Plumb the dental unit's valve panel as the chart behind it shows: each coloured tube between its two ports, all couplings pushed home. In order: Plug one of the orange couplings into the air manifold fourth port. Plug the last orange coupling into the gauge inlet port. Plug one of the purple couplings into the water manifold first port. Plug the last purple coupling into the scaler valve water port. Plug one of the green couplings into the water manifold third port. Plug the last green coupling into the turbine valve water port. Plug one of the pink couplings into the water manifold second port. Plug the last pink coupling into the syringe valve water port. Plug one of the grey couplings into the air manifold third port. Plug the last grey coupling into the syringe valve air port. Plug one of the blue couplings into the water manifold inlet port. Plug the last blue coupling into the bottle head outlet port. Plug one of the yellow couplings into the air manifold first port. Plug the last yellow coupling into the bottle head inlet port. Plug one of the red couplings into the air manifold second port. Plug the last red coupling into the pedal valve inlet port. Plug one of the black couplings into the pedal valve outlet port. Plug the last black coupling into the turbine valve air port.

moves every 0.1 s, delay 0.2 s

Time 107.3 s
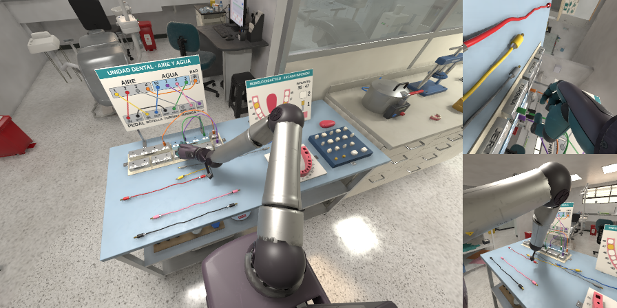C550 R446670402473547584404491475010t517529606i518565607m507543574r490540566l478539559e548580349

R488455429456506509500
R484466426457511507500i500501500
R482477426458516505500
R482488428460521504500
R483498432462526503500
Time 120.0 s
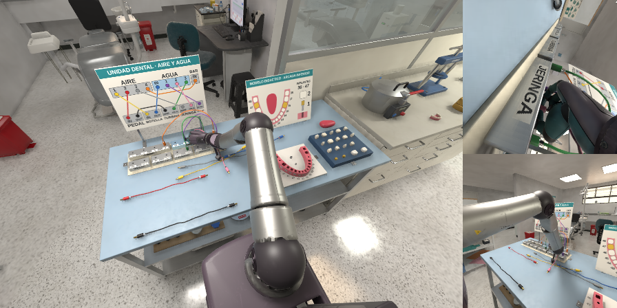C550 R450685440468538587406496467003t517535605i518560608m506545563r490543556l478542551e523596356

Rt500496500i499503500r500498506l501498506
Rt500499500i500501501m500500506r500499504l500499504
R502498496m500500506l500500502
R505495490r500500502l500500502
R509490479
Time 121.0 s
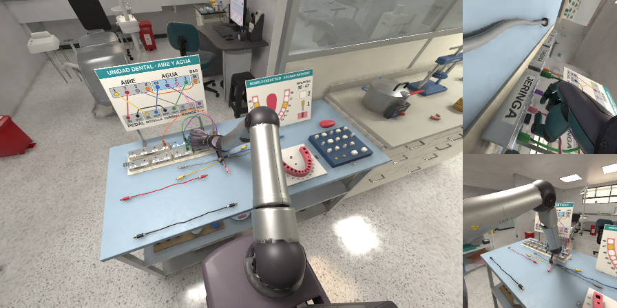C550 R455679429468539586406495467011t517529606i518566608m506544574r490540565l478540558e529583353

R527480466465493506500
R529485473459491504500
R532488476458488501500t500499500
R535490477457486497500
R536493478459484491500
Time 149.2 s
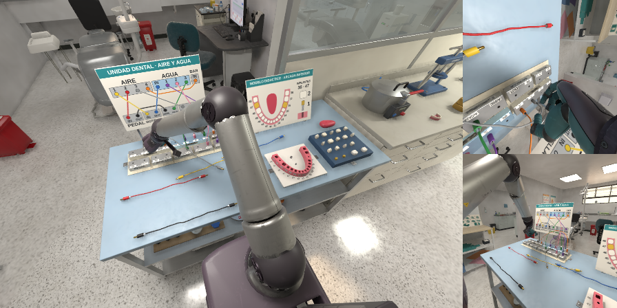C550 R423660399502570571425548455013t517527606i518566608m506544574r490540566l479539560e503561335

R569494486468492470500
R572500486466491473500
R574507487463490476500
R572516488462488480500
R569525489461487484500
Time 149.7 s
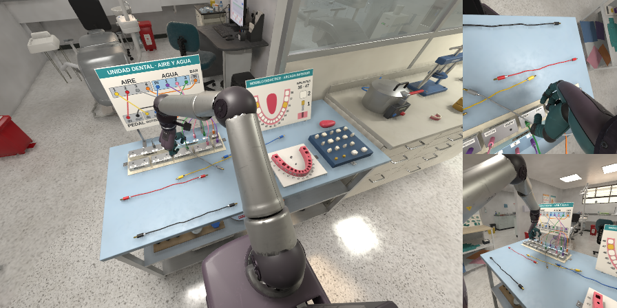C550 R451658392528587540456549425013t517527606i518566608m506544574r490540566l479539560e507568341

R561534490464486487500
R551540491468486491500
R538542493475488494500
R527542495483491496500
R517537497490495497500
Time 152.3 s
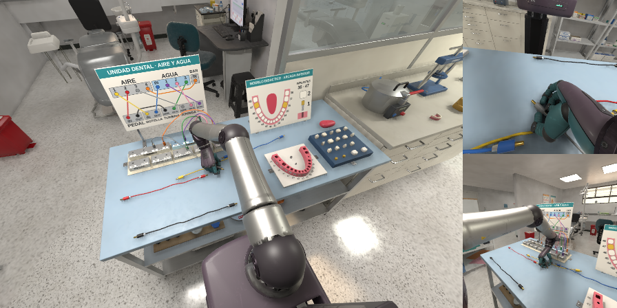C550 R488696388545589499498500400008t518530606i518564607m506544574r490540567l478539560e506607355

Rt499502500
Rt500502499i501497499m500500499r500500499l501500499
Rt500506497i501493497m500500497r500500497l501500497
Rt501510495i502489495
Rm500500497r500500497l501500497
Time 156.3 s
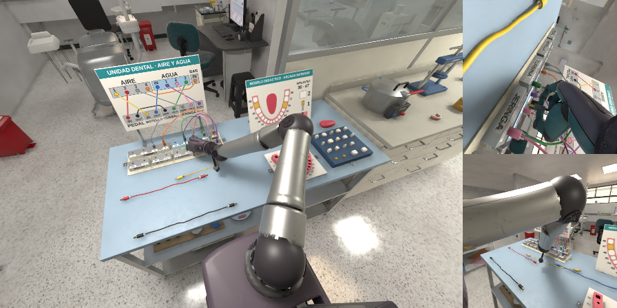C550 R457678421486540590401501484001t517536605i523558608m506546562r490543555l478542550e552595353

hold
hold
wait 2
R500501499499500499500
R499503500498499497500
R499506500
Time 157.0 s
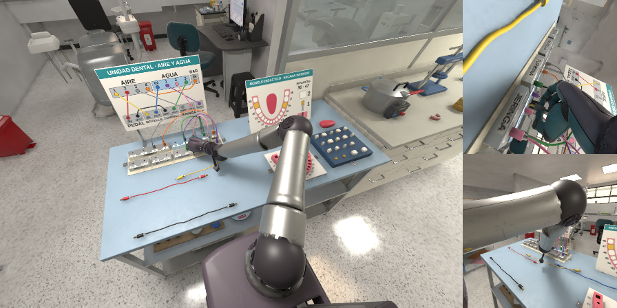C550 R457679422486540590401501484002t517535606i518558608m506546562r490543555l478542550e552597354

R500508500
R500508499
R500506499
hold
Rt502509496i502491495
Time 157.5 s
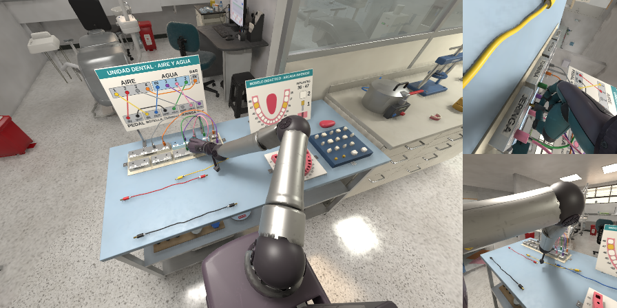C550 R456682422486542590401503483002t517535606i518558608m506546562r490543555l478542550e551598354

hold
Rt502511495i502490494
Rt503513494i502488493
Rt503514493i503486492
R501502499t504522487i504480486m500499501r500500501l500500501
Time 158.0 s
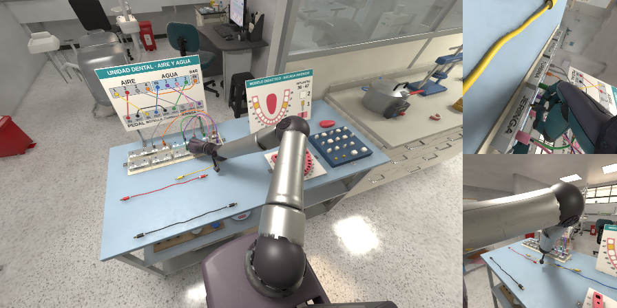C550 R456682422486542590402503483002t517535605i518558608m506546562r490543555l478542550e551598354

R503506499t505526482i506476481
R504510500t505527482
R505513500t506527481i506475480r499500500
R505514501
R505515500t506526482
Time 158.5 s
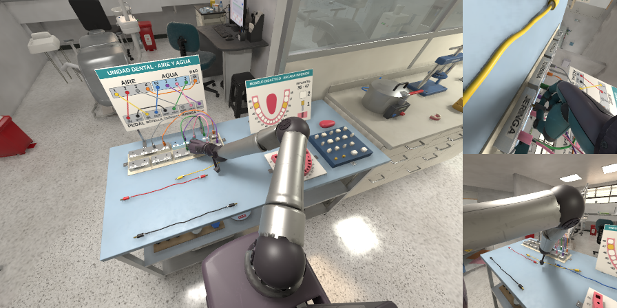C550 R457684422486542590402503483000t516537605i518558608m506545563r490543556l478542551e551600355

R504515500
R504513499
R504510498
R504511497
R503508497
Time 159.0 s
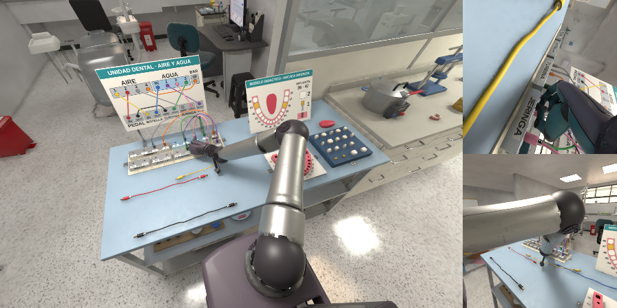C550 R457686423485542590401502483000t515538604i518559608m506545563r489543556l478542551e552602355

R501503498
R500501498
hold
hold
hold
R501499499500500500500
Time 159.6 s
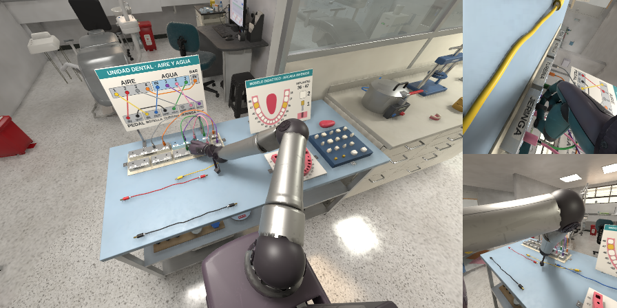C550 R457685422486542590401502483000t516538605i518559608m506545563r489543556l478542551e551601355

hold
hold
hold
R500499499
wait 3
Rt503519488i504480487
Rt501506497i501493497
Rt500499500i500501500
Rt500497501i499503500
Rt500495501i499505499
Rt501493502i500505499m500499505r500500502l500499501
Rt501494501i500504500m500500506r501497504l501497503
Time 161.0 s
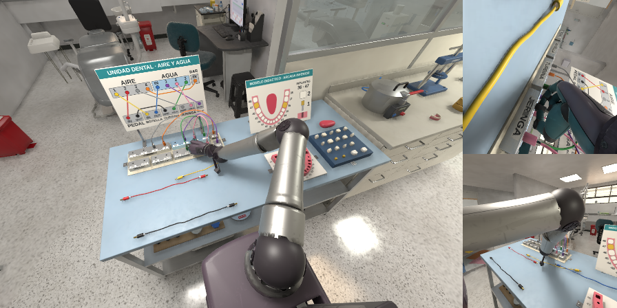C550 R457685422486542589401502483003t516535605i518561608m506545563r489543556l478542551e551600355

Rt501497500i500502500m500500506r501496505l501498506
R501499498m500500506r500498506
R502496492t500501500m500499505
R504491484r500501503l500500502
R507481474500501500500r500500502
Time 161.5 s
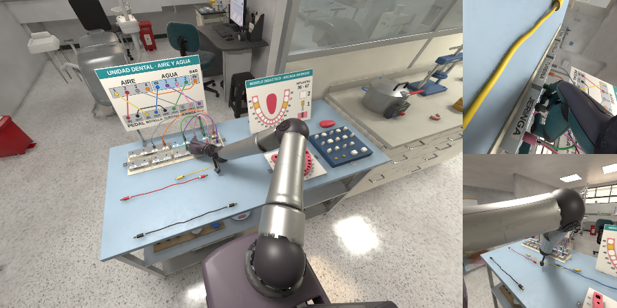C550 R457685422485542589401502483011t517528606i518565607m506544572r490540563l478539557e551600354

R511472468497503501500m500500501r500500502
R516466469487508505500l501500501
R522465474476514510500
R528469484467518513500i500499500
R533475491463520515500t500498500i500501500
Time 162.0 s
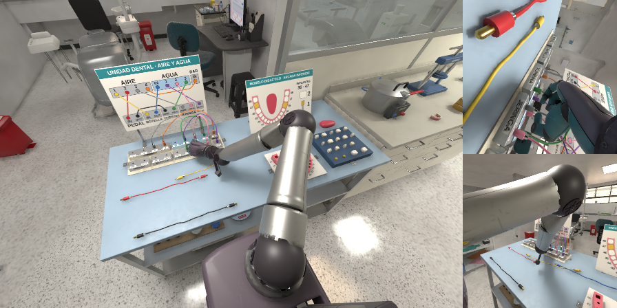C550 R461676412489548587401498488010t517529607i518566607m506543574r490540566l479539559e554584349

R536481498462521516500
R539486502462521516500
R541491506462521516500
R542495509462521516500
R542500510462521516500
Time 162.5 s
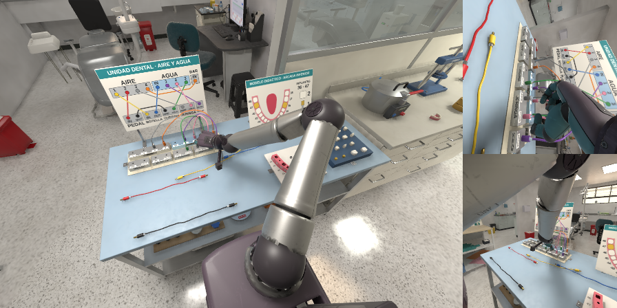C550 R475669408495584554405479523013t517527607i518567608m506543574r490540566l479539559e564573340

R541503510462521516500
R540508510463521515500e501501500
R538511510464520515500e498506505
R533515508467519514500
R527518507470517512500
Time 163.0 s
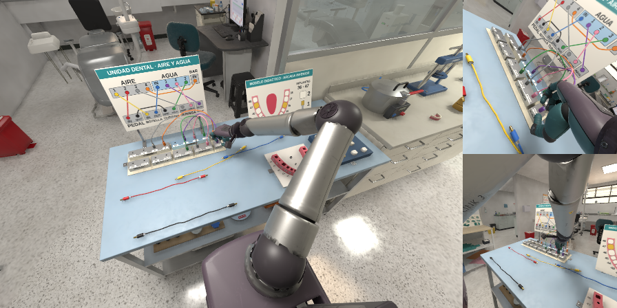C550 R491671410482598506422482560013t517527607i518567608m506543574r490540566l479539559e567573337

R521523504475514510500
R516526503481510507500
R510527501489506505500
R505523500495503502500
R501515498
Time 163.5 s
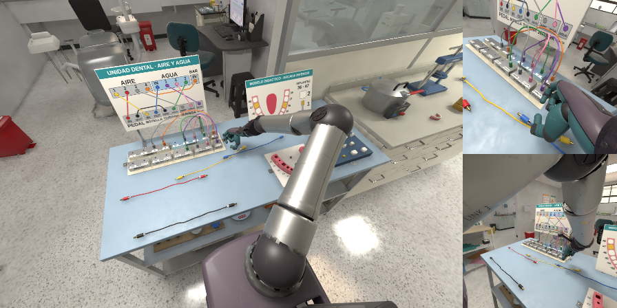C550 R500678412466591477438497578013t517527607i518567608m506543574r490540566l479539559e567579341

hold
R500501499500500500500
hold
hold
R499500499500501500500t500501500i500499500
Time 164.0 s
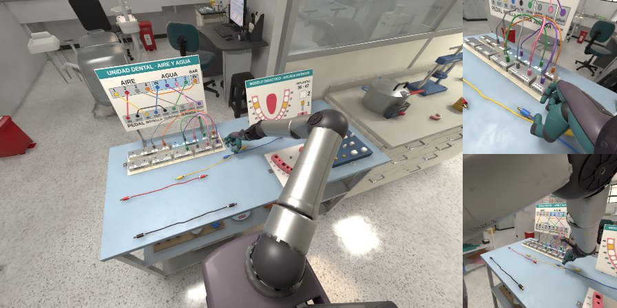C550 R501684412464589473440500580013t517527607i518567608m506543574r490540566l479539559e568584343

R496504496500503500500
R493510493500506500500t500505498i500495498m500500498r500500498l500500499
R490515490500509501500t500502499i500498499m499500500r500500499l500499500
R489519488499512501500t501505498i501495498m500500498r500500498l500500499
R489519488499512501500t500499501i500500501m500500501r500500501l500500501
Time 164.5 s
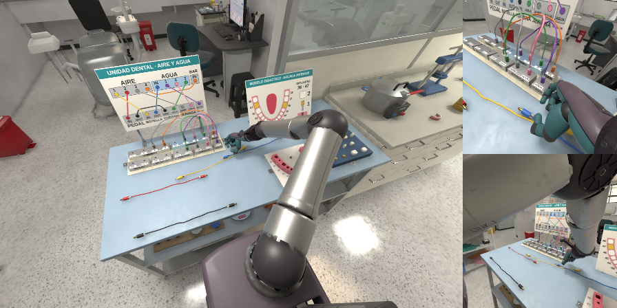C550 R500686411462589474443500582009t517530606i518564607m506543573r490540565l479539559e568584343

R490519490499511501500t500503499i500496499m500500499r500500499l500501499
R492516492500507501500t500499501i500500501m500500501r500500501l500500501
R494515494t501504499i501496499m500500499r500500499l500500499
R497511496t500499501i500502501m500500502r500500501l500500501
R498509497i499502501
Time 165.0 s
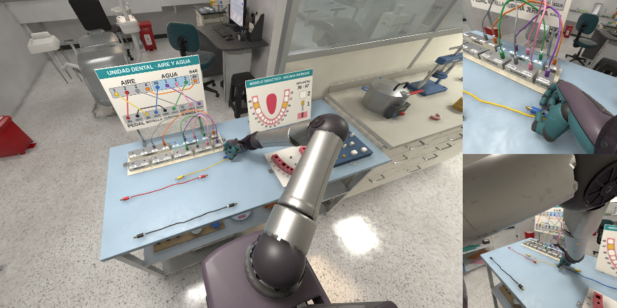C550 R496694407458588479456500590005t518532605i518561607m506543573r490540565l478539559e571589344

R499505498
Rt499497502
Rt499502502i501496500
hold
Rt499501502i501495500
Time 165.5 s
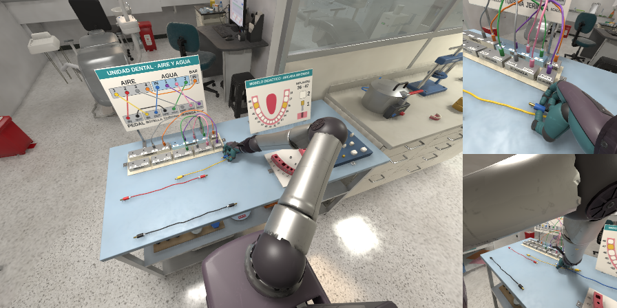C550 R495696407457588480456500590005t519533604i518563608m506543574r490540566l478539559e571591344

Rt499499501i500499499
Rt499504499i500495497m500501498r500500498l501500499
Rt500508497i501491495m500500497r500500497l501500497
Rt500510497i502490495m500500497
R499503499m500500497r500500497l501500497
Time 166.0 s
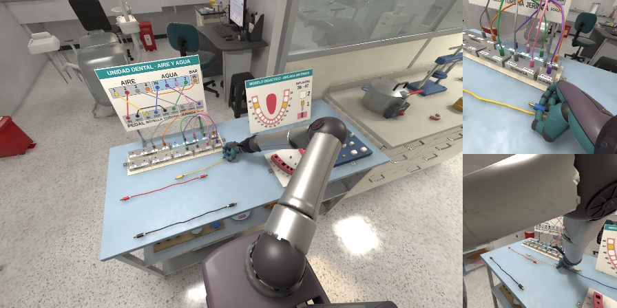C550 R495696407457588479456500590002t519534604i518559607m506544573r490540565l479539559e571591344

Rm500500497r500500497
Rm500500497l500500498
Rm500500497r500500497l500500498
hold
Rt500509497i501490495m500500497r500501497l500501498
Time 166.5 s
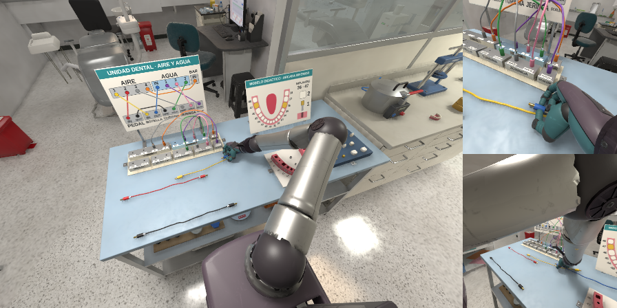C550 R495696407457588479456500590001t519535604i519558607m506543569r490540561l479540555e571591344

R498499498t501514494i503486492m500500497l500501498
R497491497t501516493i503484491
R493481491t501517492m500501498r500501499l500501499
R487470481502499499500i504484490l500501499
R478464468506497497500t501513493i502487492r499501499l500501499
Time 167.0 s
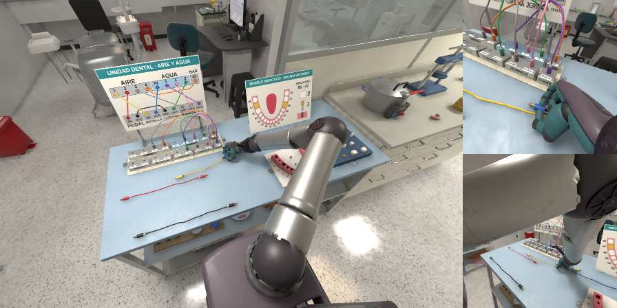C550 R495695406457588479456500590000t518535605i519558607m506544564r490541557l479541552e571589343

R468464454511494495500t501509496i502491495m500501498r499501499l500501499
R458470443516490492500m500501499
R452475436520487490500t501511494i500489493r500502499
R448481433523486489500t502510495i500490494
R445485432525485488500t502511494i501489494e474490509
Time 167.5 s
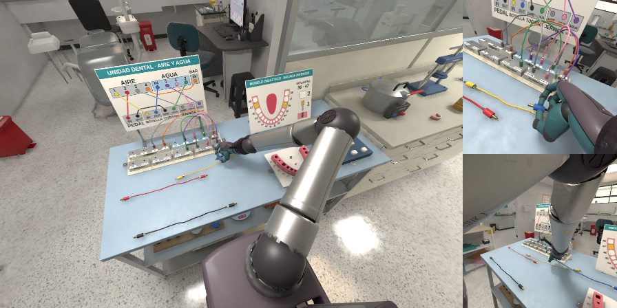C550 R484682391464593488450492586001t517535606i520558608m506545562r490542556l478542551e571577338

R443488432526485488500t502510495e458492517
R441491433526484488500t502511494e440492522
R439493435526485488500t501508496i500492496e423493524
R436494439526485488500e406496521
R432494447526485487500t501509496i500491495e396498513
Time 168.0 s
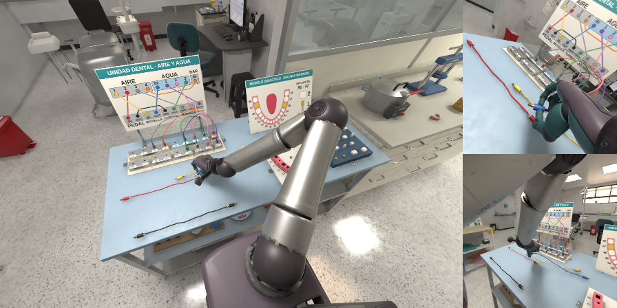C550 R464677368479597513432476569001t518535606i520558608m506545562r490543555l478542551e559573342

R426493457526485487500e392500503
R424492478526485487500t501510495e402501494
R424492503526485488500e419502488
R435493532526485488500e443503488
R451495556526485488500t501512494i502489494e467504493
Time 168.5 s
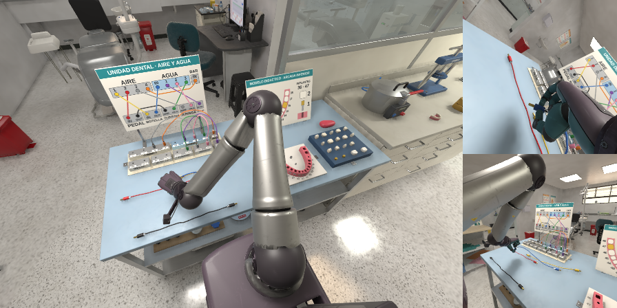C550 R433674349491587548413470539001t518535606i518558608m506545562r490543555l478542551e513572346

R472496573526485488500t502513493i503487493e487506499
R489499582526484488500t502515491i503486491e500509505
R502501586526484488500t502517490i503484490e509513510
R512504586526484488500e515517514
R518506585524485488500i503483489e520522517
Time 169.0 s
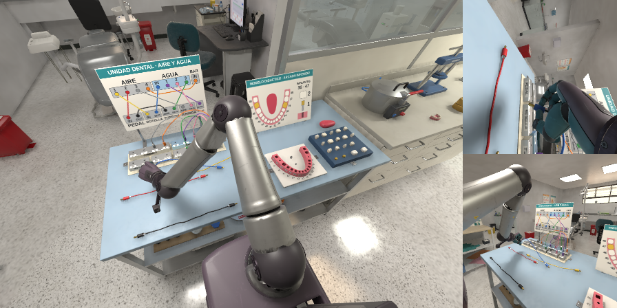C550 R416672375491566575403477509001t518535606i518558608m506545562r490543555l478542551e505575345

R522507584521487489500e524526519
R522508579516490492500e525529519
R520508572511494495500e523532518
R515509562
R509510552
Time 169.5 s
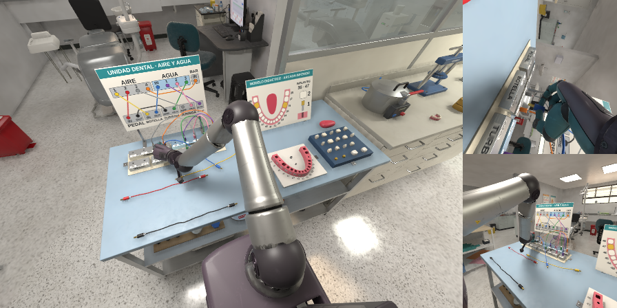C550 R421674409484543589401493486001t518536606i519558608m506545562r490543555l478542551e513585352

R504510541
R501509531
R500507520
Rt502514492i502487492
R501501503t501509495i501491495
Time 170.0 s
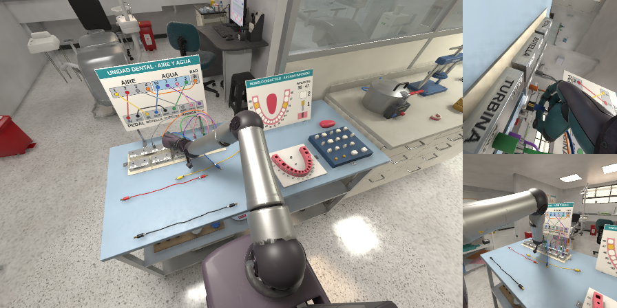C550 R424678427484540590401495484001t518536606i519558608m506545562r490543555l478542551e515594355

Rt501508496i501492496
R501499500
hold
hold
R502501498501499498500
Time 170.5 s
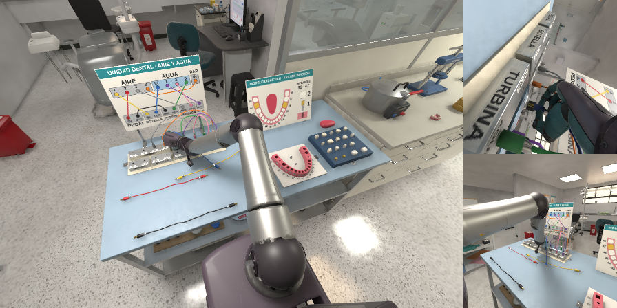C550 R424679430484540590401494484001t518535606i519558608m506545562r490543555l478542551e516597356

R502502497502499497500
R502503497502499497500
R501503498
R501504499
R501504499
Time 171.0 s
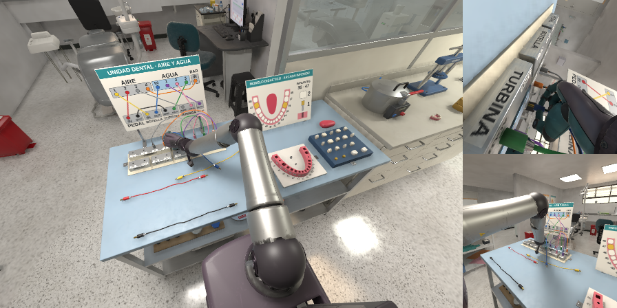C550 R424680430484539591401498483001t518535606i519558608m506545562r490543555l478542551e515596355

R501505499
R501504499
R501503499
hold
Ri501491495
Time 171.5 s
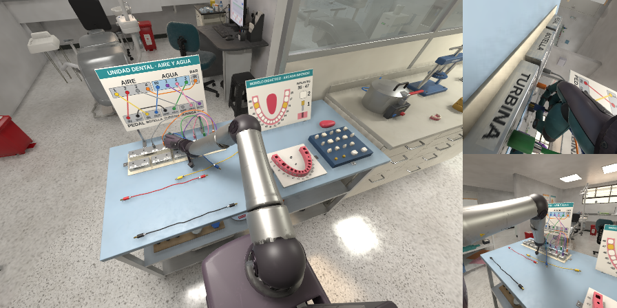C550 R424682430484539591401498483001t517535606i519558608m506545562r490543555l478542551e514598356

Rt502511495i501490494
Rt502513493i502488493
Rt503514492i503487492
Rt503516491i503485491
Rt503518490i503483489
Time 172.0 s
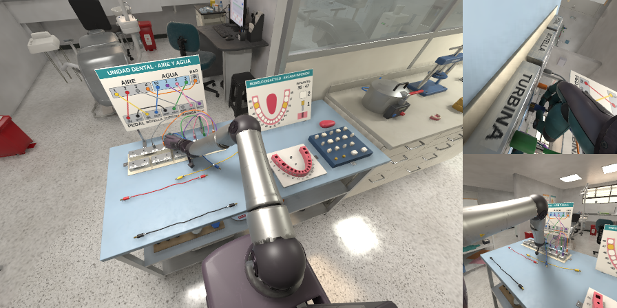C550 R424682430484539591401498483001t517536606i519558608m506545562r490543555l478542551e514598356

hold
hold
R502503499t504520487i505481487m500500501
R503507499t505526481i506476481
R504511500i506476480
R504514500t505527480i507475480e503514503
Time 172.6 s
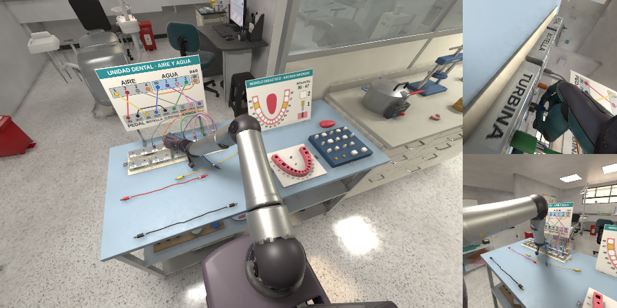C550 R424682430484539591401498483001t517536606i518558608m506545563r490543555l478542551e514598356

R504514501e504515503
R505515500
R505515499t505526481
R505514498
R505510497500500499500
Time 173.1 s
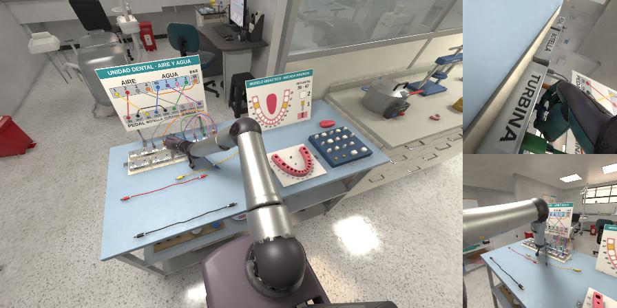C550 R424684431483538591401497483000t516537605i518559608m506545563r490543555l478542551e515602357

R504509497
R503505497
R501501498
hold
R501501498
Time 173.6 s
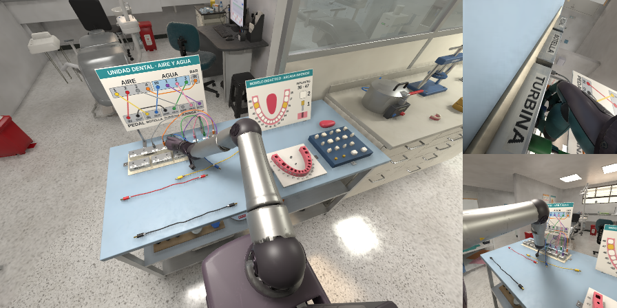C550 R425685431484538591401497484000t516538605i518559608m506545563r490543555l478542551e515602357

hold
hold
R501499499500500500500
hold
hold
hold
R501499499
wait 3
Rt505524482i506474481
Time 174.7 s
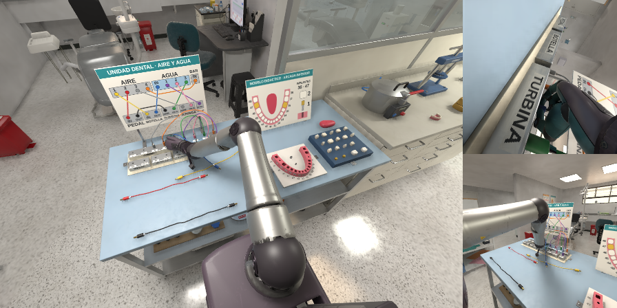C550 R425685430484538591401497483000t516537606i518559608m506545563r490543555l478542551e515601356

Rt502513492i503486492
Rt500499500i500499500
Rt500498500i500502500
Rt500496501i499505500
Rt500493501i499507499m500499503r500498502l500498502
Rt501492501m500498507r500499504l500499503
Rt501496500i500502500m500498508r500498507l500499504
Rm500499507r500500505l501498504
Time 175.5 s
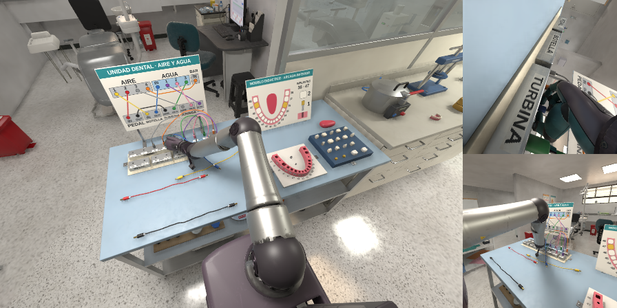C550 R425685430484538591401498483009t516531607i517565608m506545565r490542557l478541552e515601356

R502497495i500499500m500500504r500500502l501498504
R504494488r500500502l501499504
R506488476m500500501r500500502l501499502
R507481464l500500502
R511474454498498496500r500500502
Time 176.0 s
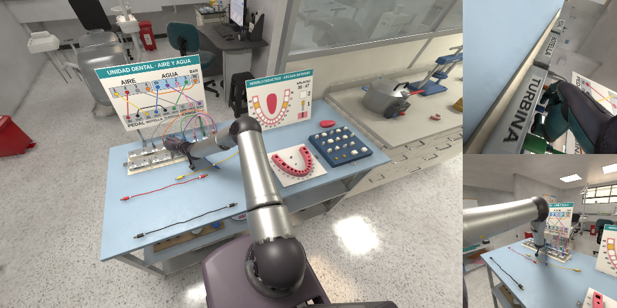C550 R426684427484538591401498483011t517528606i517566608m506543573r490541563l479539558e515598356

R516470448496496489500e503438479
R523471452491492479500r500499501
R529476462486489470500t500499500i500501500r500499501
R536481473481488464500
R540485480478488461500
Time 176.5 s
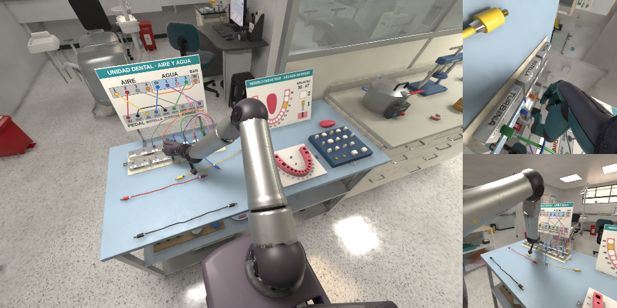C550 R431674410484545588403510478011t517529606i517566608m506543574r490541565l478539559e516580350

R545486484475489462500
R549486486472489464500
R554487487468490468500e512500502
R557488487463490472500
R558492486460489478500
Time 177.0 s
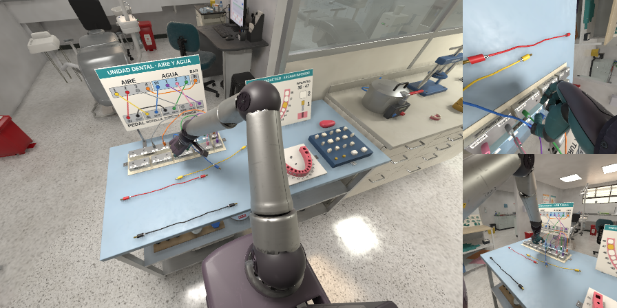C550 R450670400505577563427545450012t517528606i517567608m506543574r490540566l478539559e520562340

R559497487458487485500
R555504488459486492500
R549510490462486497500
R540518492468488500500
R532525493475489501500
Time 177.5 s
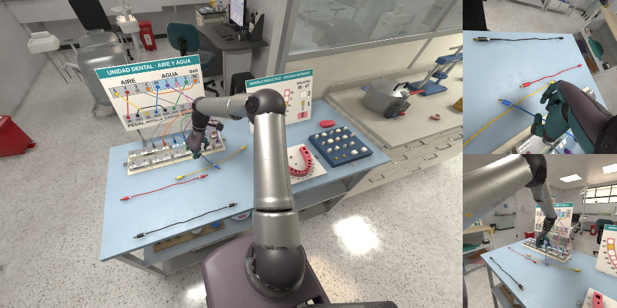C550 R473670393515598516447522418012t517528606i517567608m506543574r490540566l478539559e526575349

R523529495483492501500
R514528496
R507520498
R503511498
hold
